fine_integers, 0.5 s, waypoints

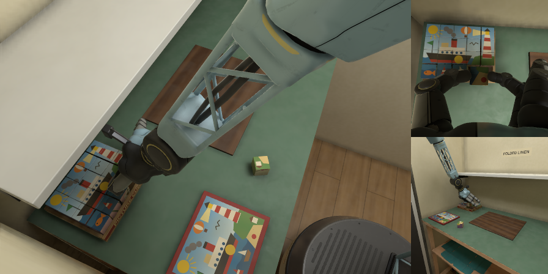R 820 295 97, 57 7 -82, 16 -99 2, 32, tips 0 -29 158, 30 115 165, 0 26 160, -30 111 168. Camera 482 459 738, 29 -45 -84, -83 -56 1
81956,29489,9709,-29625,-2480,-9365,3205,0,-2910,15781,3035,11526,16509,0,2625,15950,-3034,11101,16769

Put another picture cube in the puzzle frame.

82004,30539,9713,-29542,-2616,-9314,2902,0,-2771,15683,3034,11750,16279,0,2429,15882,-3034,11155,16701
